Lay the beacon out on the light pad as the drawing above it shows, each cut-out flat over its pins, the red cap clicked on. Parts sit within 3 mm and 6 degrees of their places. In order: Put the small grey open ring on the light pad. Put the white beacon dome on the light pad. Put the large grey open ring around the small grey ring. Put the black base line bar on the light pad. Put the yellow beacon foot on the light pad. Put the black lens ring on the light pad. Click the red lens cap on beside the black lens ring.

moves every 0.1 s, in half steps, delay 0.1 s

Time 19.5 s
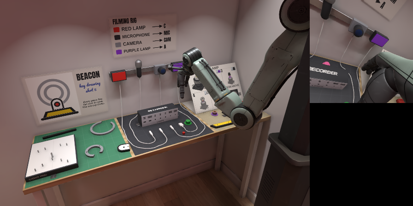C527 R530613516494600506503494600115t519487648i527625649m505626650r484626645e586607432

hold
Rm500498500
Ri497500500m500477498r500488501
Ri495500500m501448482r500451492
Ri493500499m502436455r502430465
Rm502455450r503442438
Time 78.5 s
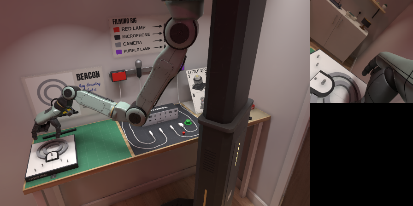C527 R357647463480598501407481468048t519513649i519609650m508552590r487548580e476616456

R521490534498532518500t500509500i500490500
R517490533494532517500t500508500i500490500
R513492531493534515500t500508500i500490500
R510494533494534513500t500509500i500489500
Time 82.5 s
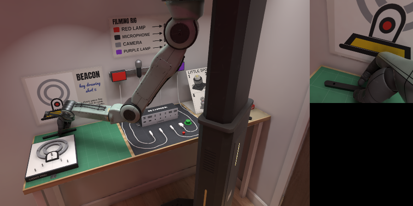C527 R351668503461592492474498597003t521540649i521572650m508552590r487548579e468612458

Rt499504500i501495500
Rt499502499i500497499m500500499
Rt500506497i501494497m500500497r500500498
Rt500508497i501492497m500499496r500500496
Rm500500496
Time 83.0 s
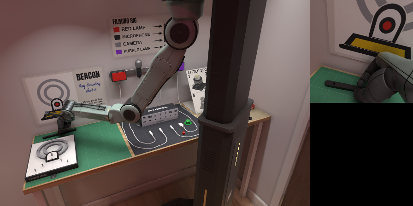C527 R351668503461592492474497597000t520541649i522569650m508552589r487548579e468612458

R500498500t500509498m500500496r500500496
R500492500m500500496r500500497
R500486500t500507498i501494498m500500496r500500497
R500480500t500503499i501496499m500500496r500501497
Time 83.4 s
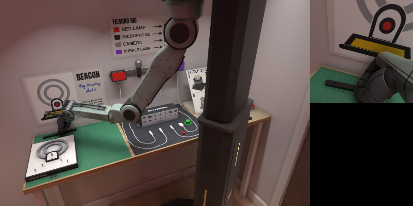C527 R351667503461592492474497597000t520545648i522567649m508552583r487548573e468612458

R500476500m500501497
R500474500m500501499r500502499
R500484500m500500501r500501501
Rt500501500i500499500
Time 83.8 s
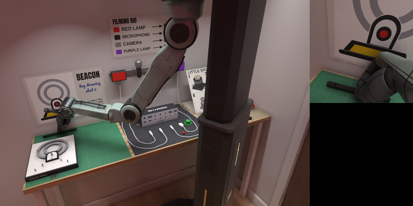C527 R351663503461592492474497597000t520546647i523565649m508553579r487550571e468612458

Rt499498501i499503501m500499510r500498509
Rt499501501i499500501r500498508
Rt499502501i500498501
R501500498t500504500
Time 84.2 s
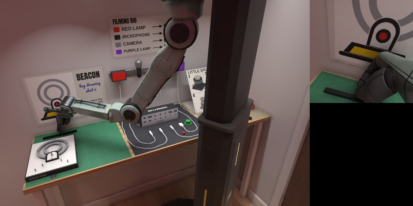C527 R351662503462592492474497597000t519545648i522566650m508552589r487548579e468612458

R505504491496500499500t500504500i500496500
R509506484495500496500t501505499i501495499m500500499r500500499
Rt501510497i502489496m500500497r500500497
Rt501511496i502489496m500499496r500500496
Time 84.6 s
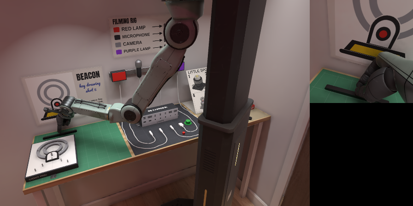C527 R352663501463592490474500597000t519548649i522564651m508552590r487548580e469612457

Rt500504499i500496499m500500496r500500496
R500508500498500499500t500503499m500500496r500500497
R502520501496498499500i501496499m500500496r500501497
R501512503496498499500m500501497
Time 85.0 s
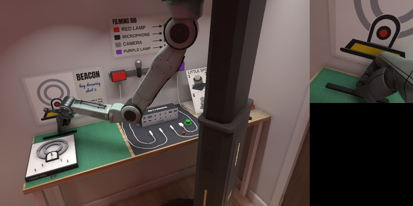C527 R352664500463592489474501596000t519548649i522563651m508552584r487548574e469612458

R500486506m500501499r500501499
R498474506t500504499i500498499m500501501r500500501
R499486504m500500502r500500502
Rt500503499m500500503r500500502
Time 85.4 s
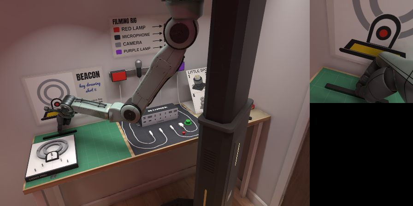C527 R352663501464592488473502596000t519547649i523562650m508553582r487549573e468612458

R500500500t500503499i500502501m500500503r500500503
Rm500500504r500499503
Rr500499503
Rt501505498i501499499r500500501
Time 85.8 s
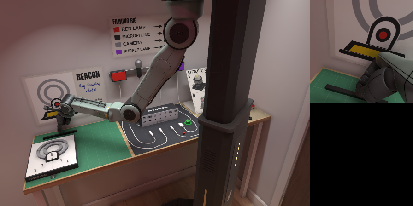C527 R352662501464592488473502596000t519547649i523562650m508553586r487549577e468612458

Rt501505498i501498499m500500499r500500499
Rm500500498
Rt500504499i499501500r500500499
hold
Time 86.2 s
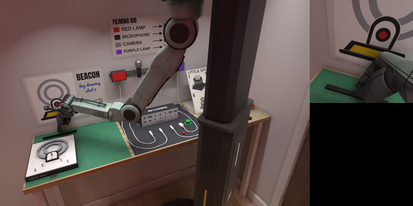C527 R352662501464592488473502596000t519546649i523561650m508553586r487549577e468612458

Ri500502500m500500501
Rt500504499r500500501
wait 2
Rm500500501
hold
Rt501503499i500503501
hold
Rt500504499i500501500
Rt500505498i500498499m500500498r500500498
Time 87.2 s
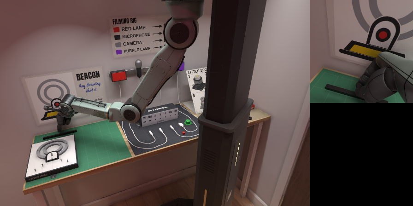C527 R352662501464592488473502596000t519547648i524563651m508553588r487549577e468612458

R501504496m500500496r500500497
R504512493t501503499i500501500r500501497
R505516491m500500499r500500499
R502514494r500500501
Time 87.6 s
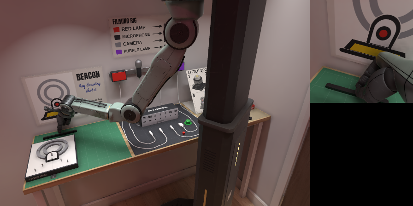C527 R352663501464592488473502596000t519546648i524561650m508553584r487549575e469612458

R501512498t500504499
R500512500m500500501
R500508500i500502500
Rt501508498i501497499
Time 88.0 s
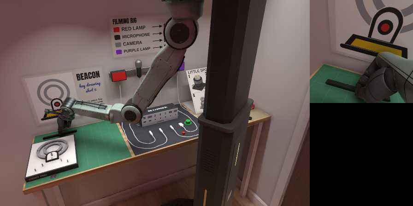C527 R353666500464592488473502596000t519546648i524561650m508553585r487549576e469612458

Ri500496498m500500499r500500499
R500504500t501509498i500495498
hold
R499502502m500500499
R498502506t501510497r500500499
R497504510i500495498
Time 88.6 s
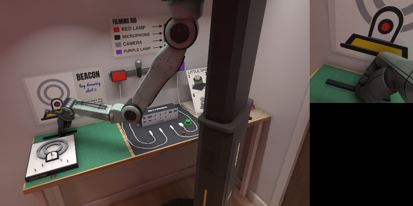C527 R353666500464592488473502596000t518546649i524559649m508553584r487549575e469612458

R497504510
R497502510
R497502510t502511497
R496504511
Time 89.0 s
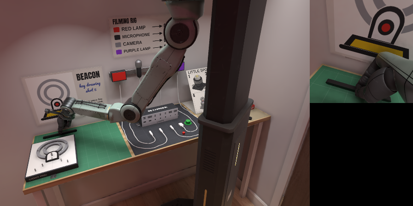C527 R352666502464592488473502596000t518546649i523559649m508553583r487549574e468612459

R496504511
R498500508
R499492504
R501486498
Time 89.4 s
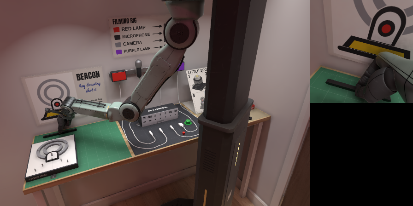C527 R351666504464592488473502596000t518546649i523559649m508553583r487549574e467611459

R502484492t502506499i500501500m500500501r500500501
R504488493m500500503r500500503
Rt502506499i500502500m500500504r500500504
Rt501504500i499502501
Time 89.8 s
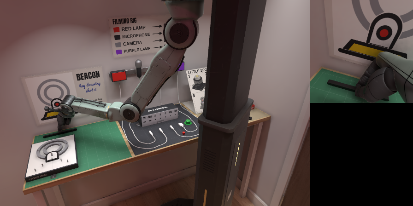C527 R352664503464592488473502596000t518546649i523560650m508553585r487549575e468611459

Rt501504499m500500503r500500502
Rr500500502
Rt502503499
Rt502503499i500499500
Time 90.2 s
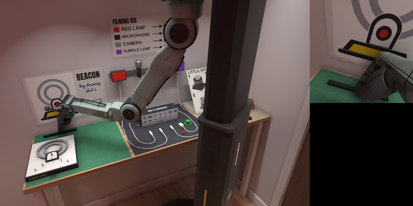C527 R352663503464592488473502596000t518548649i522563650m508553589r487549579e468611459

Rt501504499
Rt502505499i501497499
Rt502506499i501495499m500500498r500500498
Rm500500497r500500497
Rt501504499i500496499
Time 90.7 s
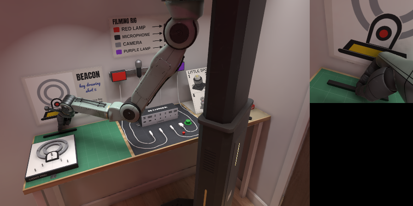C527 R352663503464592488473502596000t518549649i523564651m508553589r487549579e468611459

Rt501501499i500499500m499500500r500500499
Ri500501500m500500502r500500502
Rt501502499i500499500m500500502
Rt501503499
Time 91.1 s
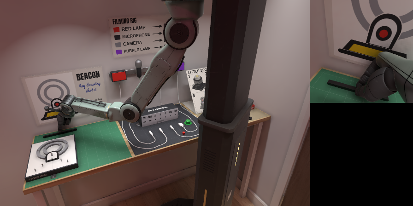C527 R352663503464592488473502596000t518548649i523563651m508553587r487549577e468611459

Rt501504499i500499500
Rt502506498i501496498m500500498r500500498
R500504500m500500496r500500497
R501510504t501504499i500498499r500500497
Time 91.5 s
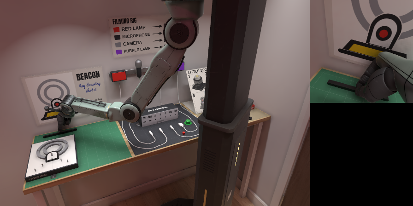C527 R352663503464592488473502596000t518548649i523563650m508553588r487549578e468611459

R501514504t501503499i500502500m500499500r500500499
R501514503t501503499m500500502r500500502
R501512496t501503499m500500503
R506506487r500500502
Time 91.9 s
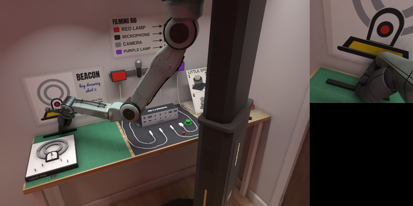C527 R352666503464592488473502596000t518546649i523561650m508552586r487549576e468611459

R509502478m500500502
R510502476m500500501
R509502478
R509504478
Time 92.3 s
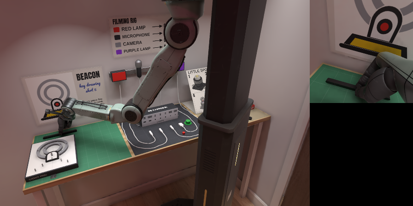C527 R353666500464592488473502596000t518546649i523561650m508552589r487549578e470613457

R507498483
R502490492t501503499
R494484504502500501500
R488484519507502504500
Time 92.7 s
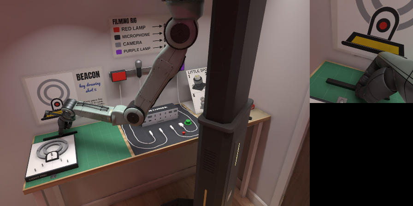C527 R355665496464592488473502596000t518546649i523561650m508552589r487549578e471614456

R487490521507502504500
hold
R499498504502500501500m500500499
hold
